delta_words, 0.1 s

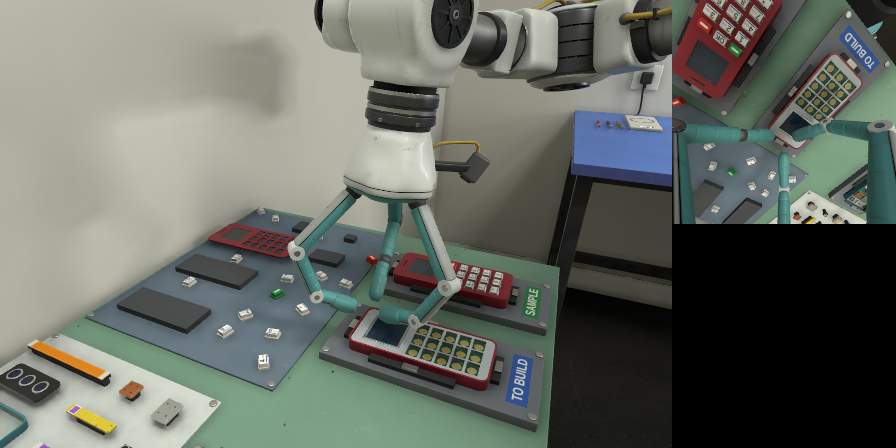R 31 289 368, -11 99 -8, -29 -11 -95, 27, tips 0 -20 168, 16 10 168, -18 10 168. Base. Camera 1105, 0 43 90, 100 1 0

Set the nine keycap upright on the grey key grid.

R left 67 up 5 away 3 tipaway 4 ccw 29 tipright 1 close 7t500504498i498499498m504497498 B500500500
